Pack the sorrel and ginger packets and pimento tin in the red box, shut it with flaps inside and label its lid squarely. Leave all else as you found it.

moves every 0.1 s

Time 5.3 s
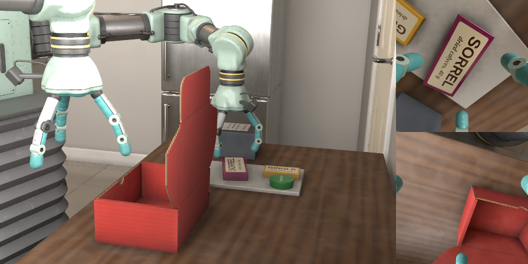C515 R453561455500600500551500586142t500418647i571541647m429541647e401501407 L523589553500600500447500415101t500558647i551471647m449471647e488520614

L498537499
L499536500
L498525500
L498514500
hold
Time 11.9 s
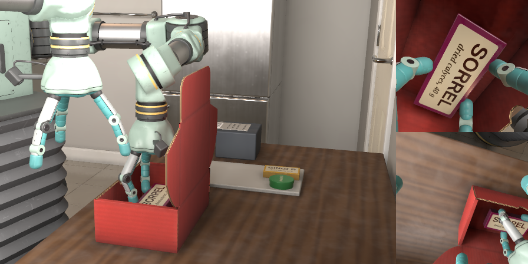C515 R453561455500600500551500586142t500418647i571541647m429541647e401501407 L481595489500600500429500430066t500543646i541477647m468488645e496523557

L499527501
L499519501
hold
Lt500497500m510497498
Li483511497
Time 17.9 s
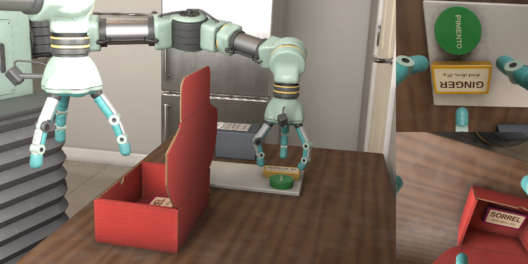C515 R453561455500600500551500586142t500418647i571541647m429541647e401501407 L553595544500600500404500470088t500552646i545474646m455474646e496522585

L498526500t500501500i501499500m499499500
L498514500
Li502499500
hold
Lm499500500
hold
Lt500495500i496502500m504503500
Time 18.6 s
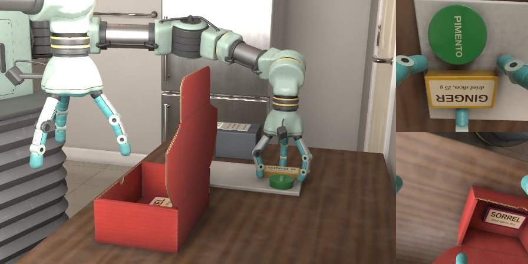C515 R453561455500600500551500586142t500418647i571541647m429541647e401501407 L553600544500600500404500470089t500553646i546474646m455474647e497526584

Li495503500
Lt500494500
Lt500495500i496503500m504502500
Lt500495500i496502500m504502500
Lt500495500i496502500m504502500
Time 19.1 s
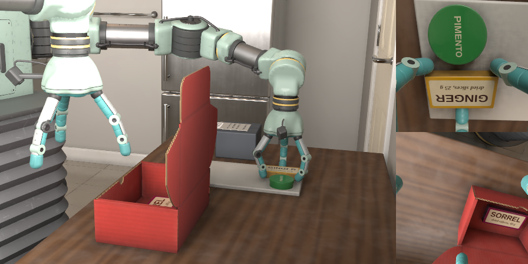C515 R453561455500600500551500586142t500418647i571541647m429541647e401501407 L553600544500600500404500470074t500545646i539478646m461477647e497526584

Lt500496500i496502500m504502500
Lt500496500i496502500m504503500
Lt500496500i496502500m504503500
Lt500499500i496502500m499500500
Lt500501500i496502500
Li496502500
Lt500500501i499500500m501500500
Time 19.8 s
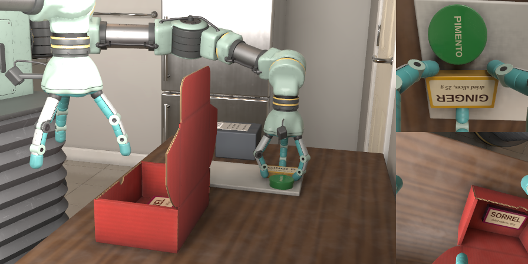C515 R453561455500600500551500586142t500418647i571541647m429541647e401501407 L553600544500600500404500470067t500542646i534481647m461478647e497526584

Lt500494499i494503498m508504498
Lt500489498i487507496m515508497
Lt500486496i483509494m519510495
L498497500i486507496
R498499499 L498487500t500489498i486503497m521512495
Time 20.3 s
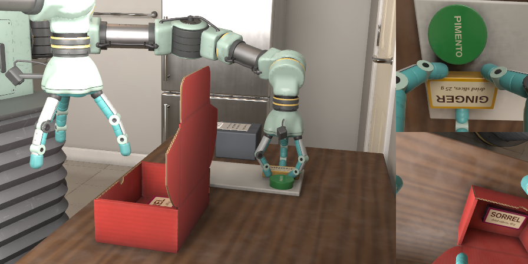C515 R453561455500600500551500586142t500418647i571541647m429541647e401501407 L553600544500600500404500470053t500533644i526490644m463478646e497526584

R497499497 L497475500t500492499i489498498m520513495
R496499495 L495460500i489496499
R494499493 L490449499t500495499i490495499
R494499492 L475444498i490494498m520514494
R494499492 L458446497
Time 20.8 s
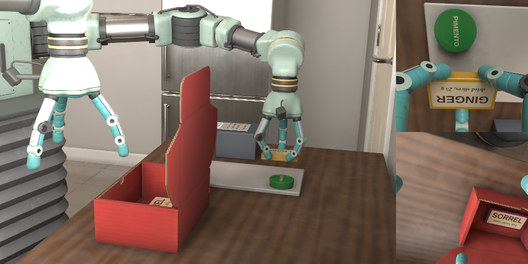C515 R452561453500600500551500586142t500418647i571541647m429541647e399501406 L551587544500600499404500470050t500530645i524491644m462478647e496518588

R494499492 L439456497501501500500i489494497
R494498493 L425467499
R494498492 L417477502i489493498
R494499492 L412484505500501501500
R494499492 L411489509500501501500
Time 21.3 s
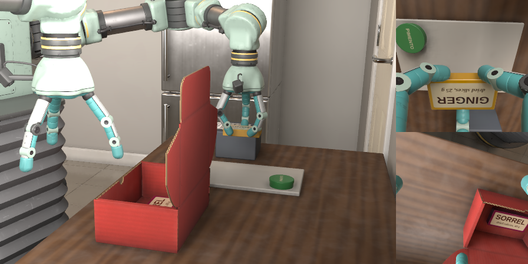C515 R450561450500600500550500586142t500418647i571541647m429541647e397501404 L526575544501600500404501471051t500530645i523489644m460478646e490510605

R494499492 L411493509t500495498i491503497m523512495
R495499492 L414496497500501501500
R495499492 L419497481
R495499492 L432498458500502501500t500494498i490499497m521513495
R494499491 L445499439
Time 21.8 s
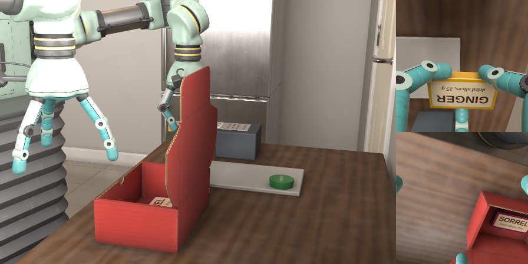C515 R448561448500600500551500586142t500418647i571541647m429541647e394501403 L495573542501600500404501473050t500530645i524492644m462478647e487510611

R494499491 L458499426i489497497m519513495
R494499492 L467500419
R494499492 L475500416
R494499493 L481500415
R494499493 L489501416499501500500i489497497m520514494
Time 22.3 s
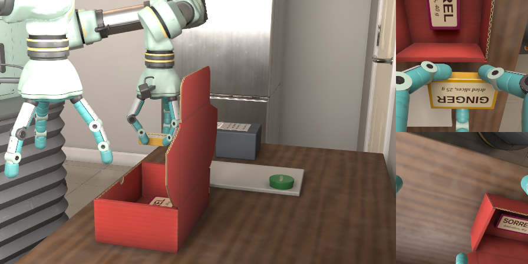C515 R447561445500600500551500586142t500418647i571541647m429541647e391501401 L483573516500600501404500474050t500530645i524492644m461478647e495508581

R494499493 L496502419
R495498494 L502503429
R496498495 L505503442
R497498497 L505501463
L503500481i490496498
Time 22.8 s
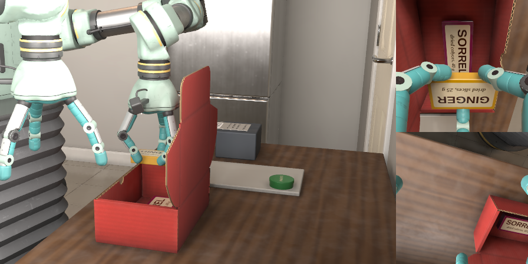C515 R445561442500600500551500586142t500418647i571541647m429541647e389501400 L483575486500600500403500474050t500530645i523491644m461479647e494509556

hold
L500499499
hold
hold
hold
hold
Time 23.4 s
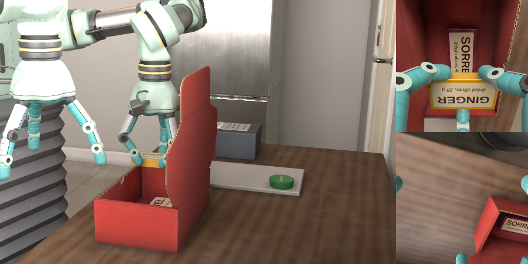C515 R445561442500600500551500586142t500418647i571541647m429541647e388501400 L483575484500600500403500475050t500530645i523491644m461479647e494509554

L500499502
R499498502
hold
L500499502i489496497m521514494
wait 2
L499509502
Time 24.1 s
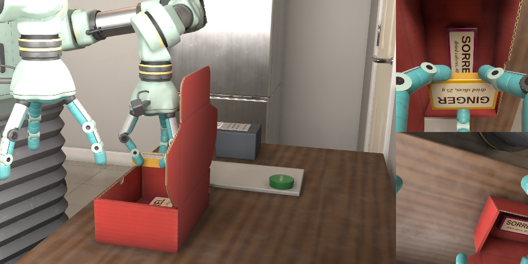C515 R445561442500600500551500586142t500418647i571541647m429541647e389501400 L484575485500600500403500475050t500530645i523490644m460479647e494509554

L500520502i492501497m523511494
L500536502
L500546502
L499548501
L499544501i490499497m520513494
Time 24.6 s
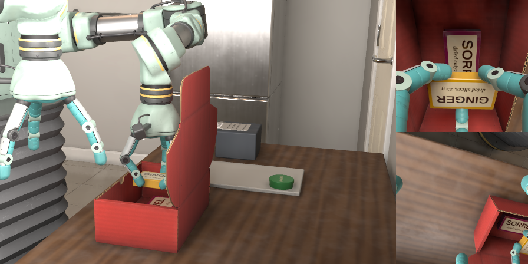C515 R445561442500600500551500586142t500418647i571541647m429541647e389501400 L484585485500600500403500474050t500530645i524492644m462478647e495517554

L499533501
L499523501
Li490498497m520514494
hold
L499501501
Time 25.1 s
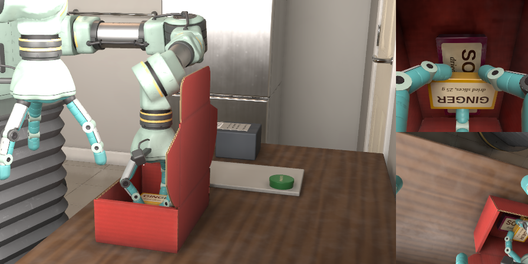C515 R445561442500600500551500586142t500418647i571541647m429541647e389501400 L484597485500600500403500475050t500530645i524492643m461479647e495523553

hold
Li490497498
hold
Lt500495499i492498499m515511497
Lt500499499i497500499m505504499
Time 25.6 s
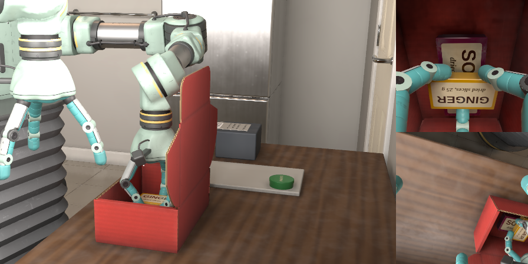C515 R445561442500600500551500586142t500418647i571541647m429541647e389501400 L484597485500600500403500475051t500530645i524491644m461479647e495523553

Lt500501500i501500500m499500500
Lt500502500i502499500m499499500
Lt500503500i503498500m498499500
Lt500504500i504497500m497498500
Lt500517501i517487502m490494500
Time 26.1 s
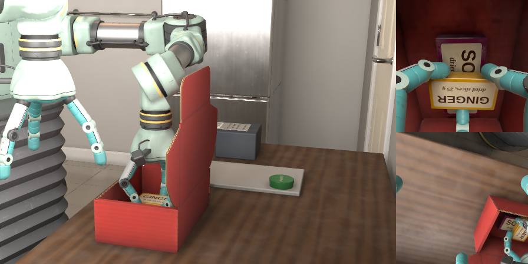C515 R445561442500600500551500586142t500418647i571541647m429541647e389501400 L484597485500600500403500475059t500535645i528490644m457476647e495523553

Li515487502m492494499
Lt500512501i512488502m496497500
Lm502501500
L499497501i503497501m505503500
L499487501m506503500
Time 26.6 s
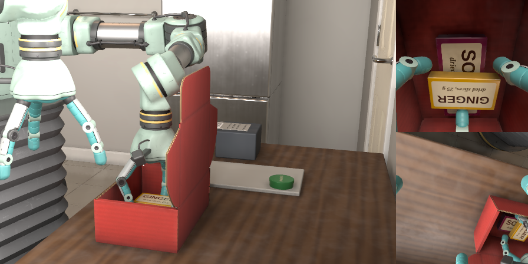C515 R445561442500600500551500586142t500418647i571541647m429541647e389501400 L484597485500600500403500475085t500549646i542476646m453473647e495523553

L499475501i501499500
L500458502
L499448507
L500446524
L500453545
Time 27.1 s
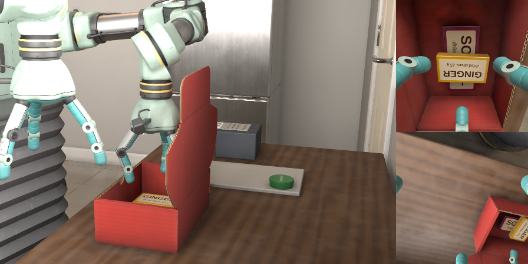C515 R445561442500600500551500586142t500418647i571541647m429541647e389501400 L484581488500600500403500475082t500549646i543475647m457475647e495514556

L501467567
L501480581
L501489589
L501493592
L506494592
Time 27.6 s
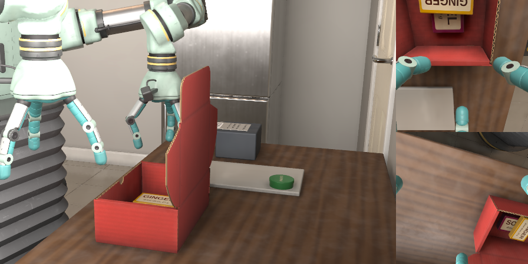C515 R445561442500600500551500586142t500418647i571541647m429541647e389501400 L485575518500600499403500475082t500549646i543475647m457475647e495508584

L514494588
L533495576
L552496560
L571498538
L582499518
